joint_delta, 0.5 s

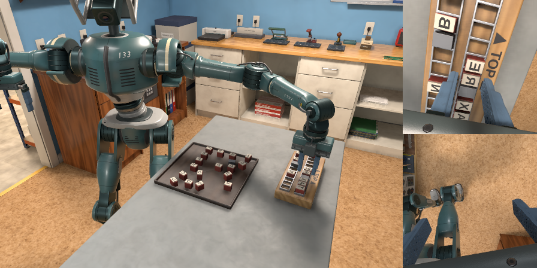R joints 110 85 -84 138 -69 106 -124, 271 -310 1076, 0 0 -100, 0 -100 0, 110. L joints 53 81 -51 54 -96 89 127, 357 696 931, -1 0 -100, 40 91 0, 32. Torso joints 402. Base. Camera 1123 431 1488, -86 -8 -50, -9 100 -1

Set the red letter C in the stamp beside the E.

L468562497699543495328500 B500500500
